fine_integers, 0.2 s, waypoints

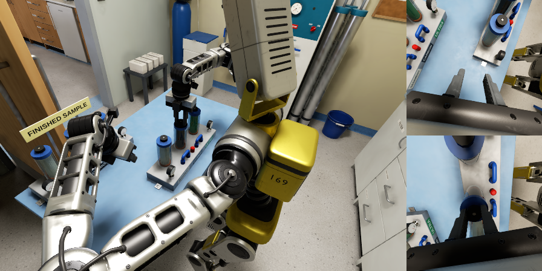R 355 -87 185, 0 0 -100, -99 -13 0, 27. L 368 202 224, 9 -46 -88, -98 -19 0, 39. Base. Camera -17 498 717, 31 -69 -66, -88 -47 8
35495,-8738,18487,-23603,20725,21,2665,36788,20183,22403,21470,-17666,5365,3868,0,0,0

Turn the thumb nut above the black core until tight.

35492,-8731,18536,-25442,18425,22,3765,36759,20209,22433,21337,-17839,5305,3868,-10,2,-1
